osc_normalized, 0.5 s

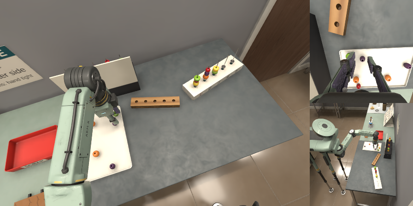R 689 246 933, 0 -1 -100, -99 10 0, 34. Base. Camera 382 125 1486, 48 -8 -88, -34 -94 -10

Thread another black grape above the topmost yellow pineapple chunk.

[-0.009, 0.076, -0.047, 0.001, 0.003, -0.015, 0.43, 0.000, 0.000, 0.000]
